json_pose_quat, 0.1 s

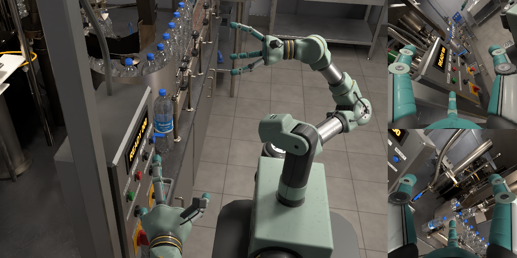R 207 -457 1509, 99 11 -7, 13 -93 35, 142, tips 0 -82 147, 71 41 147, -71 41 147. L 293 112 1464, 18 -97 -15, -96 -14 -24, 142, tips 0 82 147, 71 -41 147, -71 -41 147. Camera 147 702 2119, 12 -77 -62, -99 -16 1
{"right": {"position": [0.207, -0.457, 1.509], "rotation": [0.083, 0.712, 0.169, 0.676], "gripper": 0.142, "thumb": [0.000, -0.082, 0.147], "index": [0.071, 0.041, 0.147], "middle": [-0.071, 0.041, 0.147]}, "left": {"position": [0.293, 0.112, 1.464], "rotation": [0.353, 0.520, -0.553, 0.547], "gripper": 0.142, "thumb": [0.000, 0.082, 0.147], "index": [0.071, -0.041, 0.147], "middle": [-0.071, -0.041, 0.147]}}

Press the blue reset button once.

{"right": {"position": [0.207, -0.457, 1.478]}, "left": {"position": [0.293, 0.112, 1.433]}}
